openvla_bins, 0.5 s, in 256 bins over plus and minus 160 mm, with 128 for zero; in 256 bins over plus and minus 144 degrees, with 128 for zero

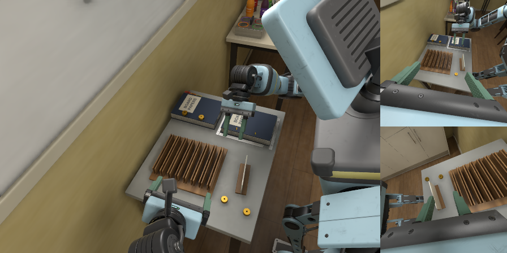R 152 29 938, -16 98 12, -89 -19 42, 46. L -17 150 626, 18 -28 95, 95 31 -9, 110. Base. Camera 900, -6 -66 -75

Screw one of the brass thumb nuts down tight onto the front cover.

115 170 110 137 98 110 106 128 128 128 128 128 128 255 128 128 128
